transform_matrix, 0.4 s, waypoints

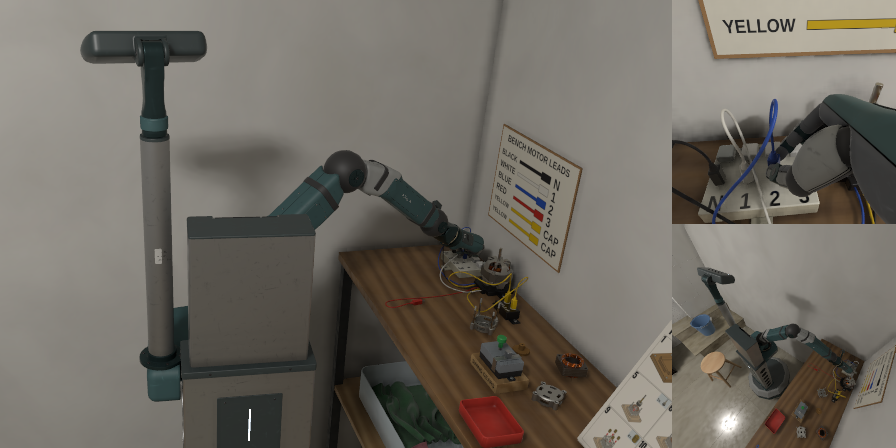R 379 -678 58, 62 -21 -75, -32 -95 0, 0, tips 14 36 123, 16 57 124, 7 45 63. Base. Camera -1340 148 943, 89 -22 -40, -21 -97 7
matrix: 0.714 -0.321 0.622 0.379 -0.245 -0.947 -0.208 -0.678 0.656 -0.004 -0.755 0.058; gripper: 0.000; thumb: 0.014 0.036 0.123; index: 0.016 0.057 0.124; middle: 0.007 0.045 0.063
base: 0.000 0.000 0.000

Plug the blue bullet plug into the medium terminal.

matrix: 0.715 -0.324 0.619 0.380 -0.247 -0.946 -0.210 -0.678 0.654 -0.003 -0.757 0.052; thumb: 0.017 0.052 0.117; index: 0.019 0.040 0.117
